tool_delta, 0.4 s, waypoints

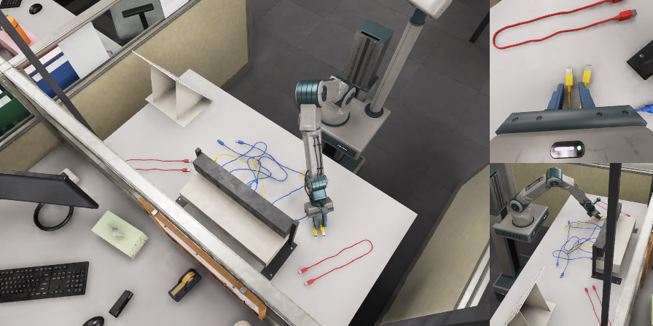R 270 1412 463, 15 84 -51, -96 1 -27, 28. Base. Camera 1431, -3 88 48, 100 4 0

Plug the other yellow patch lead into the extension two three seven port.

R509497508500500500500 B500500500
